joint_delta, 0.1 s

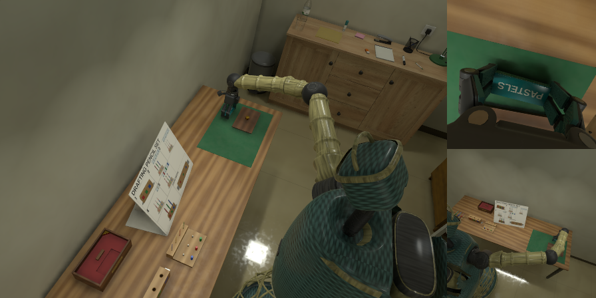R joints 123 71 27 66 112 66 -10, 664 -888 20, 1 0 -100, -8 -100 0, 95. Torso joints 607. Base. Camera 351 551 1315, 14 -65 -74, -93 -34 13

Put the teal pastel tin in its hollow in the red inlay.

R556513484571455516564491 B500500500
